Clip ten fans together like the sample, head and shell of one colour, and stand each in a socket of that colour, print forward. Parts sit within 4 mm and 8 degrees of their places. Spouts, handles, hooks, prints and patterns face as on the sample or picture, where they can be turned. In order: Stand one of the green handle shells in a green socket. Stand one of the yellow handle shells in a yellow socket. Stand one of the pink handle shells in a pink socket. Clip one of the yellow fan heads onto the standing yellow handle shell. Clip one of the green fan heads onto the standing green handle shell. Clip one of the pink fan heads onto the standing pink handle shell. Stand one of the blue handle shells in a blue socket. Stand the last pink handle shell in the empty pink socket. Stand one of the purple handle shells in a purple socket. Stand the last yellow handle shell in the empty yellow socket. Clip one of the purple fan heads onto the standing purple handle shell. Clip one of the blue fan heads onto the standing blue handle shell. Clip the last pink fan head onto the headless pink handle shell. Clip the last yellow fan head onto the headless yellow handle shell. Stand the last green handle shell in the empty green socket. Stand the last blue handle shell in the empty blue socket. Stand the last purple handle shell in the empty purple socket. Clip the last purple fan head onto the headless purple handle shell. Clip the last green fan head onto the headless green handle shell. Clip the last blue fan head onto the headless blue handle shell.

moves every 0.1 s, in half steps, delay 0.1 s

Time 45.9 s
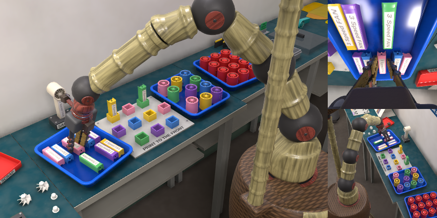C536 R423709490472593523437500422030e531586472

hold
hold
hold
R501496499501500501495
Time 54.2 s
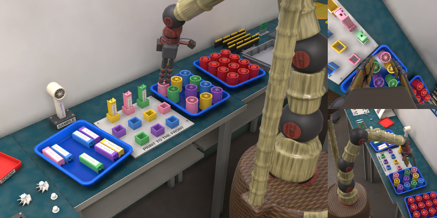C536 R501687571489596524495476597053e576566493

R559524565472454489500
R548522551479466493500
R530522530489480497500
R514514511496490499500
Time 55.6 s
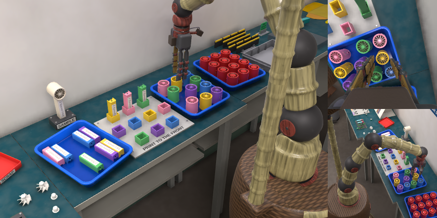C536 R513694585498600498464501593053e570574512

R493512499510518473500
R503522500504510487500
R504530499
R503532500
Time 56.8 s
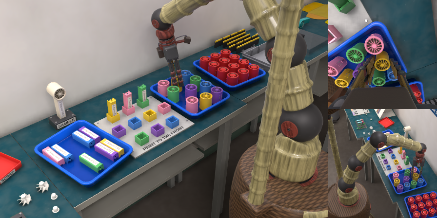C536 R511703585520598504478501597047e559580516

R501496499500500500490
hold
hold
hold
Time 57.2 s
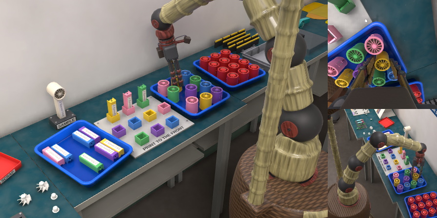C536 R511703585520598504478501597047e559580516

hold
hold
R503472500
R500444497503502500500
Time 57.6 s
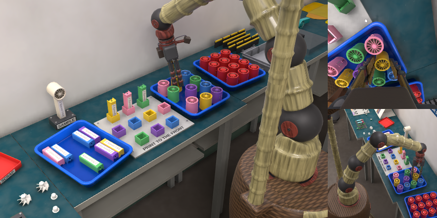C536 R511703585520598504478501597047e559580516

R486412483514508506500
R469402463528516511500
R444412440545526520500
R428436425552532527500
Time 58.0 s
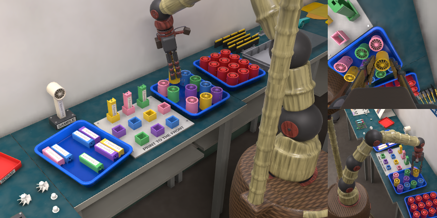C536 R508689582517598513483490598047e564573507

R423460422549534536500
R428474430544532541500
R435482437538530547500
R438482437535526553500
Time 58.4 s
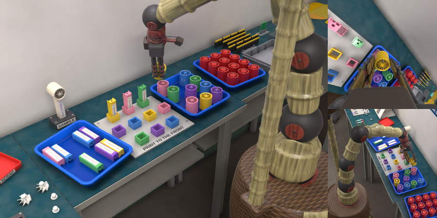C536 R493679567502589545512455588047e571567488

R438482437531524557500
R440482436528522560500
R440484439522518562500
R440484439518514567500
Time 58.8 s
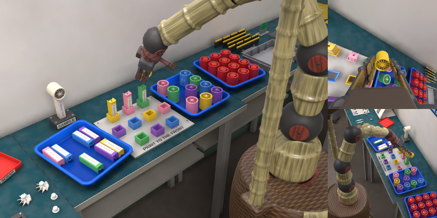C536 R479676554481572566546447571047e576567479

R438482437515510569500
R434486433512506572500
R430492429508500576500
R434512433502496574500
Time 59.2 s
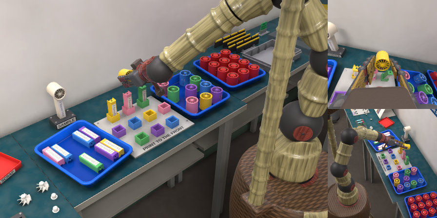C536 R466673541457549576573469561047e576573475

R447536446498492566500
R466550466498490549500
R486544486498492530500
R500526497499496513500
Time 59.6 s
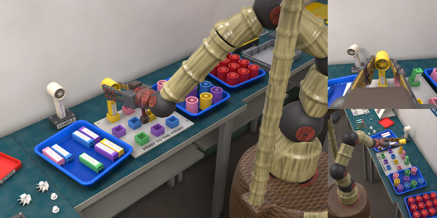C536 R453681528436523573576505565047e567587473

R506510503499500504500
hold
hold
hold
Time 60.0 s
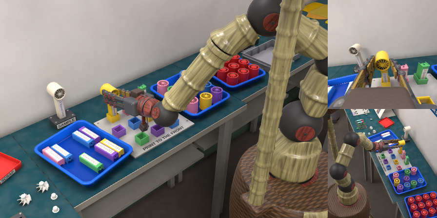C536 R454684528435521573575508565047e566588473

hold
R503494500501500501500
R501496501
R501496501
hold
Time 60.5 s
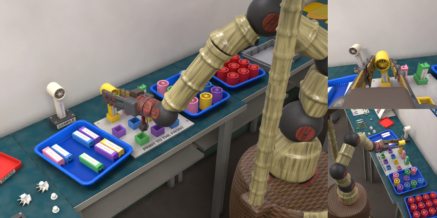C536 R453684529435521573575508565047e566588473

hold
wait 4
R504500499497500500500
R506502497494500497500
R504504499
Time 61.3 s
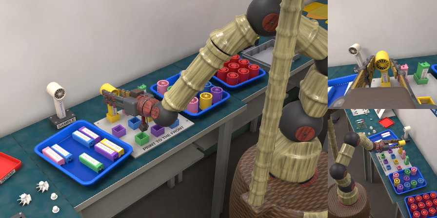C536 R454684529435522572575509565047e566588473

R504506499
R503510500
R501510499500500500500
R503512500499500499500
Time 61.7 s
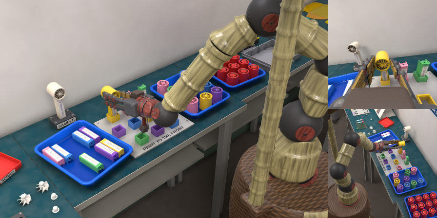C536 R454686529435523572575509565047e566589473

R504516499497500497500
R504516499
hold
R504506499
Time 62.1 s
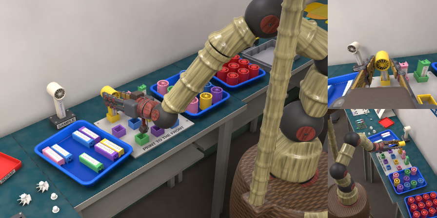C536 R454687529435522573576509565047e564590473

R504498499497500497500
R504490499
R506484497
hold
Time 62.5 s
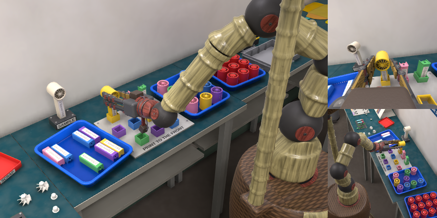C536 R453686529435523572576508565047e565589473

R506490497499500501500
R506494497
hold
R504494499499500499500
hold
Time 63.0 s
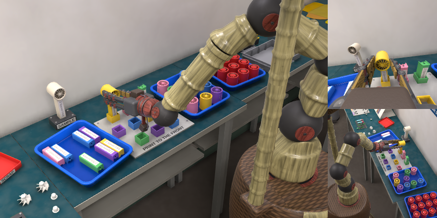C536 R454685529435523572575509565047e566588473

hold
hold
R503504497
R503510497499500499510
R503508497499500499508
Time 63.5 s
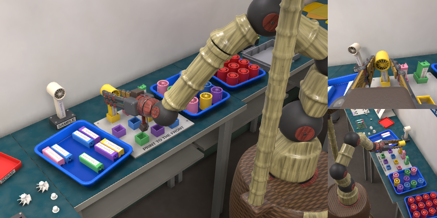C536 R454685529435523572575509565047e566589473

hold
hold
hold
hold
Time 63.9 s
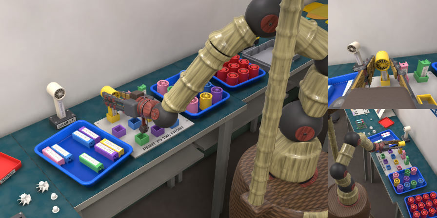C536 R454687529435523572575509565048e565589473

hold
R503498500
hold
hold
hold
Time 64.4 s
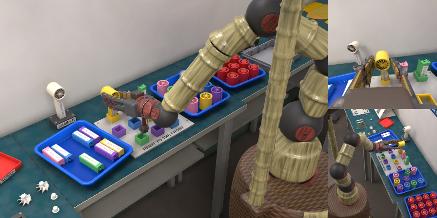C536 R454687529435524572575509565055e565589473

R516480487499500501500
R530460476494504503500
R543432483474516508500
R549422505452528517500
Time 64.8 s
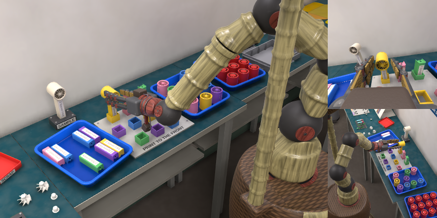C536 R458682526436525573577512563055e570587472

R566446539435540525500
R583486567428550529500
R587510577428558532500
R586516573431562532500
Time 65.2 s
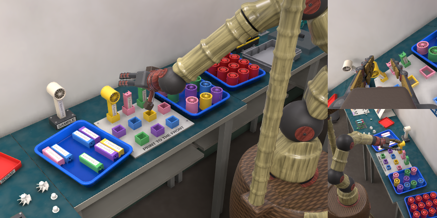C536 R471675535452549573585548524055e586577472

R580518567432566531500
R579520565433570529500
R577520564438574528500
R577520564442576524500
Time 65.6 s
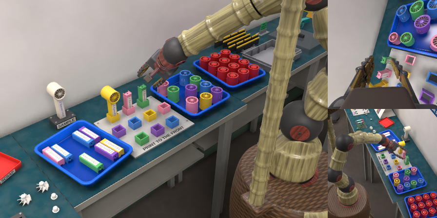C536 R487679549471573561568561459055e591572474

R579518563445580521500
R580518564446582517500
R583520567448582512500
R586520570450584507500
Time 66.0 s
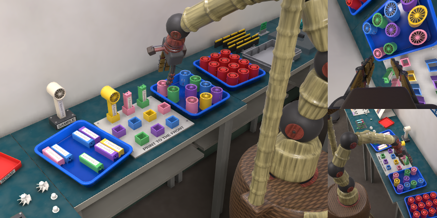C536 R505684564490593536514537408055e585569483

R593524574452582503500
R596524577455578497500
R590526574462564496500
R577524564472548494500
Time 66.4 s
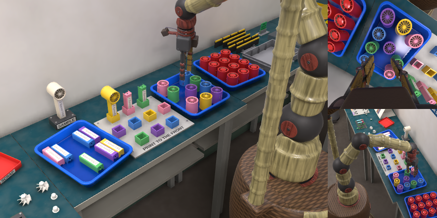C536 R521689578501600509467508406055e580571496

R555524541483530494500
R532520521492516494500
R514512506
hold
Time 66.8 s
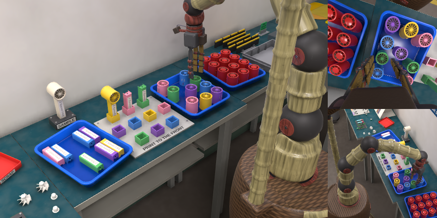C536 R531694586505600495449499414055e577576510

hold
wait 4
R503496500
hold
hold
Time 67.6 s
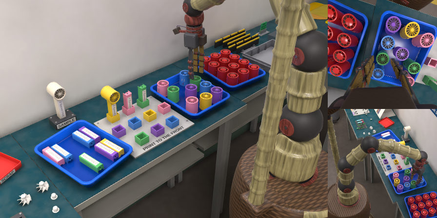C536 R531694587505600496449499414055e577576509

R501496499501488501500
R501494499500472503500
R503494497500440503500
R504494499500412503500
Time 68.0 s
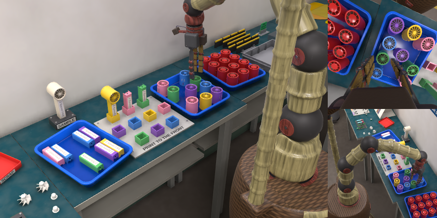C536 R531694586505600497462499408055e577576509

R503496500503398503500
R503496500503396503500
R503498497503398500500
R504496499503398500500
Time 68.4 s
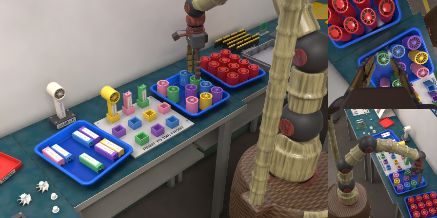C536 R531693586503600501532500405055e578575507

R503496500504398499500
R503496500504398499500
R501496499504400496500
R503496500504400496500
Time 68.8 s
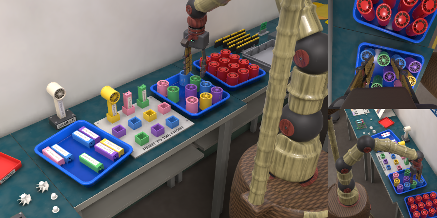C536 R531693586501600506587502451055e580574504

R503498500506400494500
R504498499506400494500
R503496497507400493500
R501496499507400493500
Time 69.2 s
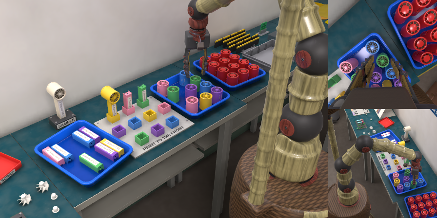C536 R531693586499599511596498529055e581573502

R501496499507400490500
R503498500507400490500
R503496500509400489500
R503498500509400489500
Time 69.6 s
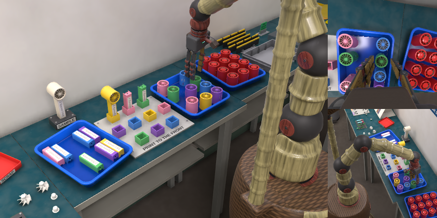C536 R531693586497599514560491580055e582572500

R503496497509400486500
R503496500509402486500
R503496500510402484500
R503498500510400484500
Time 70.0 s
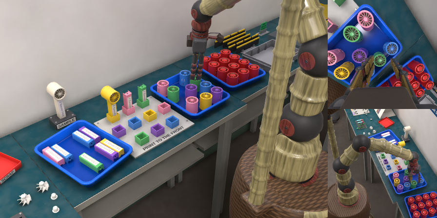C536 R531693587495598517493483598055e583572498

R503498497510400484500
R504496499511402483500
R503496500513402482500
R501496499511400480500
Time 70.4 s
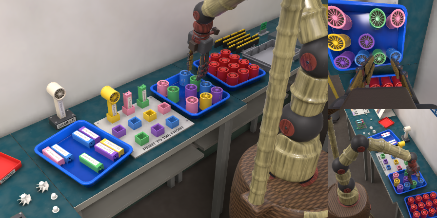C536 R531693587493598521429481567055e585571497

R501498499513400479500
R501496499513400479500
R503496497513402479500
R503496497511410480500
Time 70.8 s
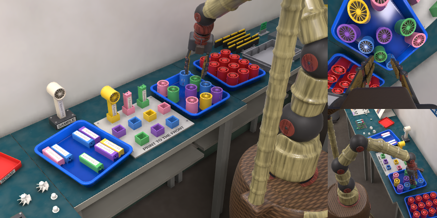C536 R531693586492597524400491502055e585570495

R506498494509442486500
R507496493
R506496494501496499500
hold
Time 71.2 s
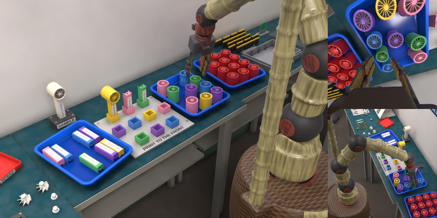C536 R532693585491596526405500467055e586570493

hold
hold
hold
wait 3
R503506500
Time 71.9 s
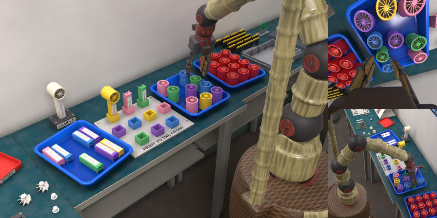C536 R532693585491596525406500467055e586570493

R501516499
R501530499
R501536499
R503534500
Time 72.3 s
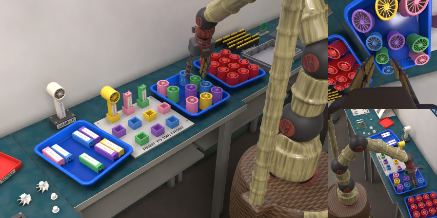C536 R532697585491596525406500467055e585571495

R503526500
hold
R503502497
hold
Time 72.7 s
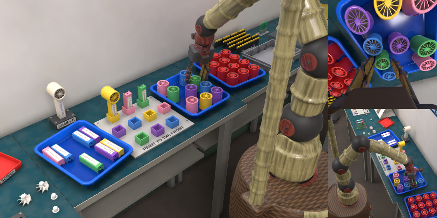C536 R532703585491596525406500467055e584572498

R501496499500500500486
hold
hold
R504498499
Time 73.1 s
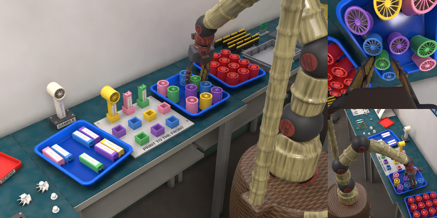C536 R532703585491596525406500467055e584572498

hold
hold
hold
hold
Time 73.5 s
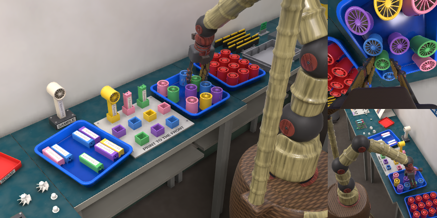C536 R532703585491596525406500467048e584572498

hold
R501496499500500500490
hold
hold
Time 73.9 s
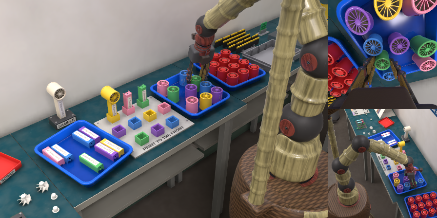C536 R532703585492596525406500467047e584572498

R503496500
hold
hold
hold
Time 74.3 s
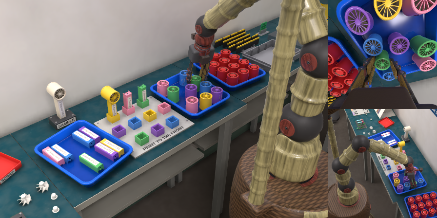C536 R532703585492596525406500467047e584572498

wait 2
R501474499
R499450496500504503500
R485430487506520509500
R469430477513540516500
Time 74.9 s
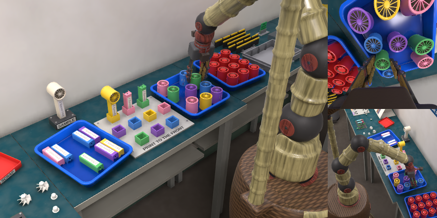C536 R531697585491596526405499470047e586570493

R459442473517552523500
R458460471517558528500
R462476473514560534500
R463482474513558538500
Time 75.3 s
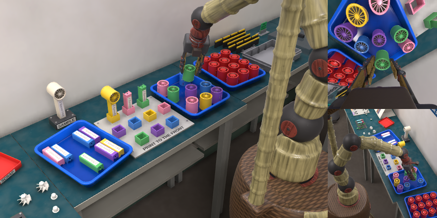C536 R523687579489591541401485506047e590569483

R465484476511556542500
R465484476511556545500
R465486476508556548500
R465488476507554552500
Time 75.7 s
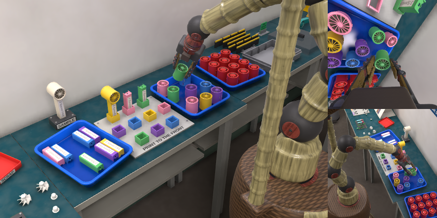C536 R516685575483583553416459536047e593571478

R468488476505552557500
R468488476503548559500
R468488476500546562500
R468488476495544564500
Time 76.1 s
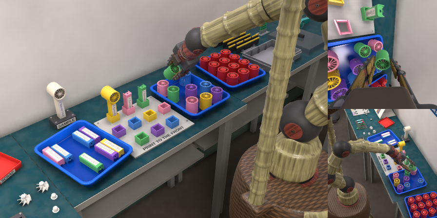C536 R508683570475572564456432559047e599580472

R468488476494540565500
R468488476493536569500
R468488476491534571500
R466488474487530572500e526556489
